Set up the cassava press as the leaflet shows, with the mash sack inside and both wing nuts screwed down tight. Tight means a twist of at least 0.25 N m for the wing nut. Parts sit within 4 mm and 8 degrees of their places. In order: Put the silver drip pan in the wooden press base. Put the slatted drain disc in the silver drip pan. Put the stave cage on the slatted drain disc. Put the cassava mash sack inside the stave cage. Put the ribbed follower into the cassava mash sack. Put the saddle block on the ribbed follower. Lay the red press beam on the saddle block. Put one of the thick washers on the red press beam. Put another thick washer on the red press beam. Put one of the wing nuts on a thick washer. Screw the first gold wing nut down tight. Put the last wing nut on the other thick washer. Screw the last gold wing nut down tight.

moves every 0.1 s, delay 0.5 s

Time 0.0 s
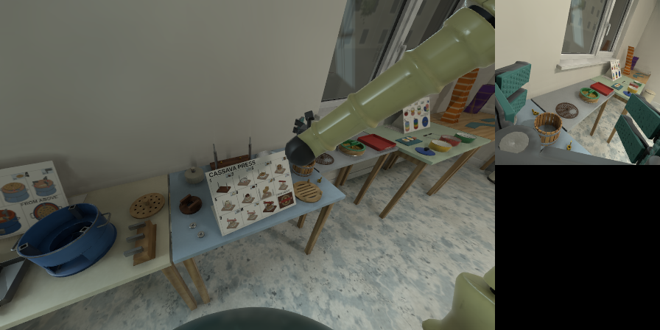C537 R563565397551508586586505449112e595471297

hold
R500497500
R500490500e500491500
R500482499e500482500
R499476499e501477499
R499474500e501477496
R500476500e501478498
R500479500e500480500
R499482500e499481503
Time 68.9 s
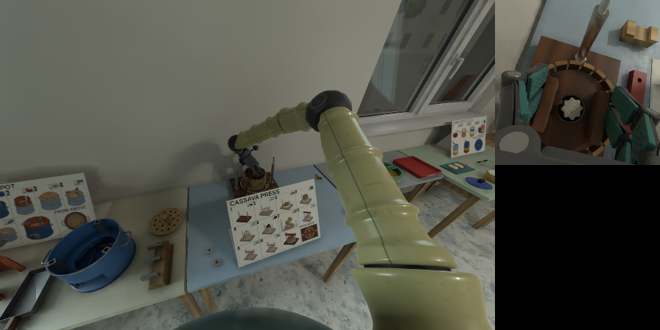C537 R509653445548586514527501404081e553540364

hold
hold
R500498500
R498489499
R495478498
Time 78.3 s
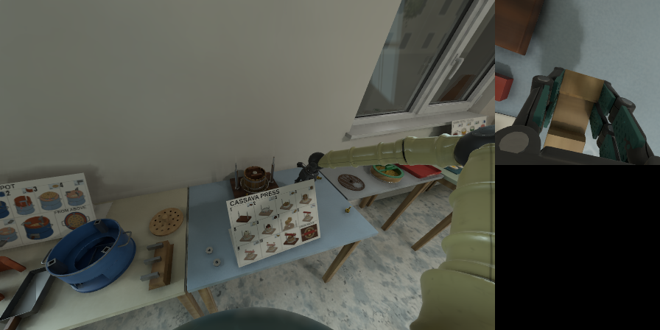C537 R575670430488595528594502534043e640551331

R454469498
R454470499500501500500
R454472500
R452472502500502500500
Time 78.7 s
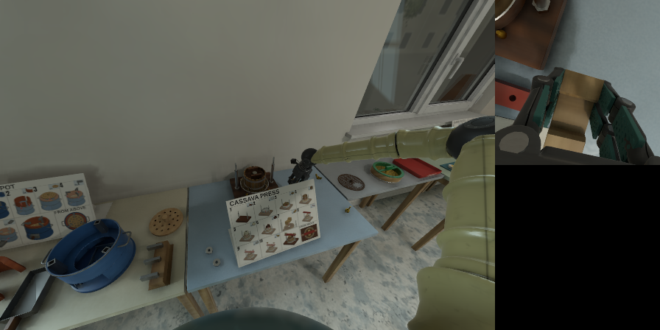C537 R563663431489595528594502533043e633546335

R452474505
R452479510500501500500
R452484516500501500500
R459494521
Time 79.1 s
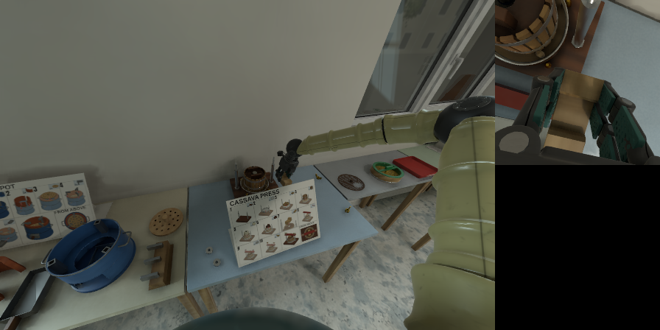C537 R543650430489595529595501532043e623537340

R467501524501501501500
R477507525501501501500
R486510523
R492510518
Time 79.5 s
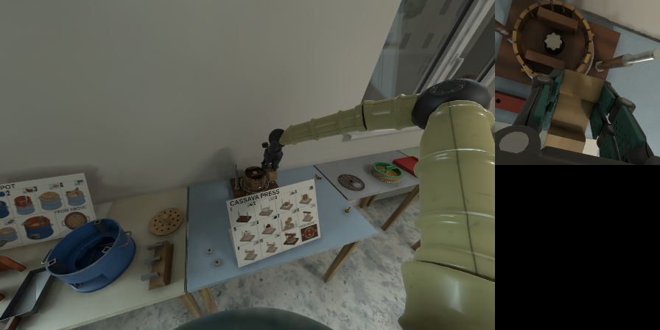C537 R522639433490595529596501530043e608530346

R495508514
R498504507
hold
hold
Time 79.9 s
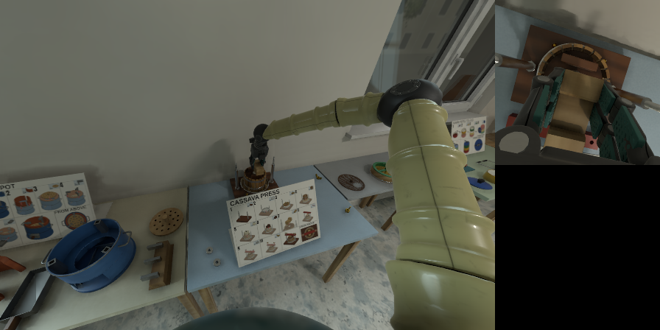C537 R507639442490595528596502528043e594533354

hold
hold
hold
R500500500
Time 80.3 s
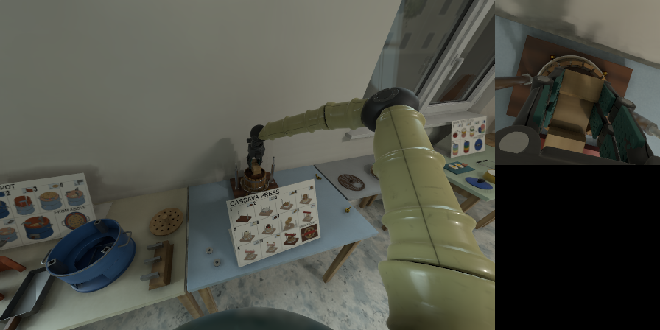C537 R504642448490595529596502528043e589537357

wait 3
R501501501501501500500
R501503501
R501506500
R500507500
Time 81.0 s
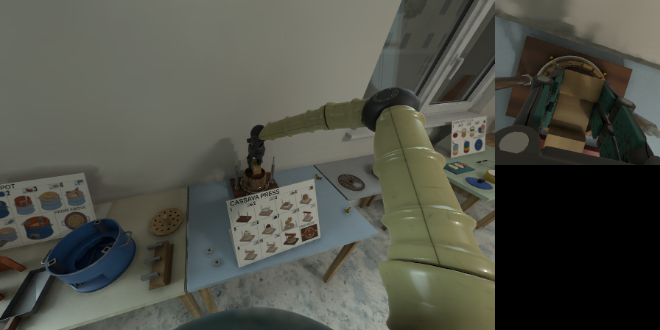C537 R505642449490595529596502528043e589537357

R499507500
R499505500
R500503499
hold
hold
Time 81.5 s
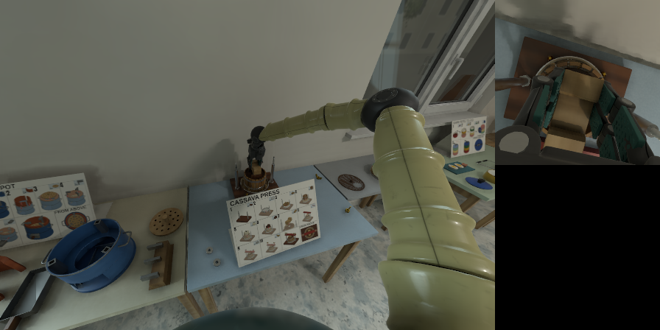C537 R505644449490595530596502527043e589538357

hold
R500502500501499500514
hold
hold
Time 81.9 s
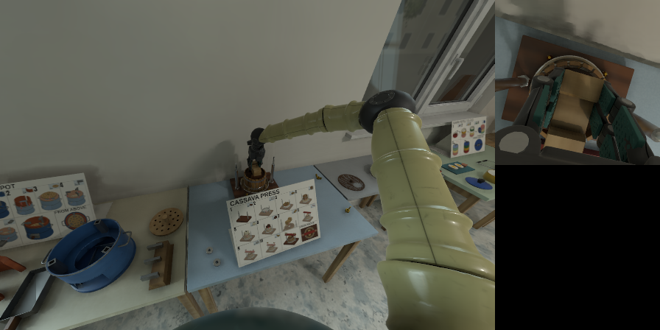C537 R505646449490595529596502527043e589539358

hold
R499492499500501500500
R500480498
R501470497
R501467494
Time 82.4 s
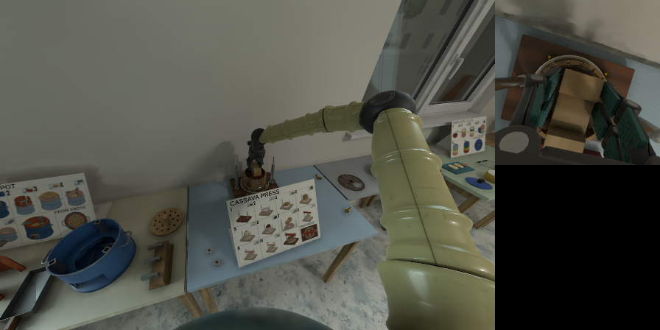C537 R505647449490595530596502528058e589539358

R501474495
R500488497
hold
hold
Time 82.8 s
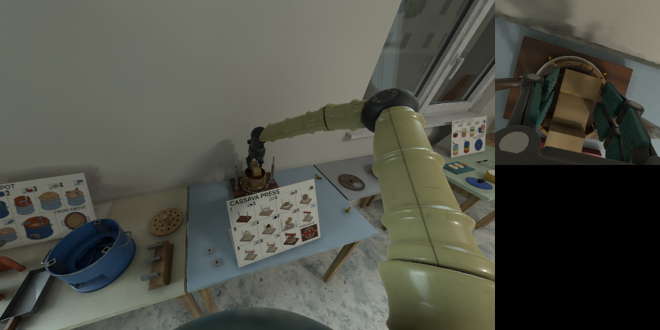C537 R505643449490595530596502527057e590537357

hold
R500495490501508500506
R501490480502516500500
R501489474503519500500
